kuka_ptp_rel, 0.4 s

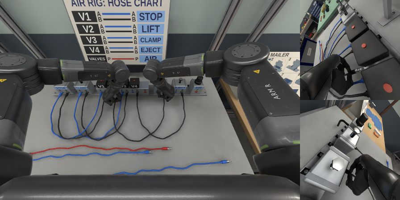R joints 91 11 -113 81 -91 94 -18, 458 -80 892, -4 18 -98, -6 -98 -17, 0, tips 17 38 106, 19 53 107, 7 45 62, -10 42 56, -22 42 51. L joints 89 29 -111 91 -94 96 -19, 432 194 887, -10 -20 -98, 19 -97 18, 0, tips 15 -39 106, 19 -54 108, 7 -45 63, -10 -43 55, -22 -42 50. Torso joints 345. Base. Head 0 54. Camera 68 1 1426, 58 0 -82, 0 -100 0

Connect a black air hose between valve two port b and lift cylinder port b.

R: PTP_REL {A1 -0.14, A2 -0.59, A3 0.06, A4 -1.74, A5 0.03, A6 0.03, A7 -1.15}
R: GRIP(0.2)
L: PTP_REL {A1 0.00, A2 -0.07, A3 0.03, A4 -0.03, A5 0.04, A6 0.04, A7 0.03}
L: GRIP(0.3)
SET_base({forward -0.2, left 0.0, turn_left 0.05})
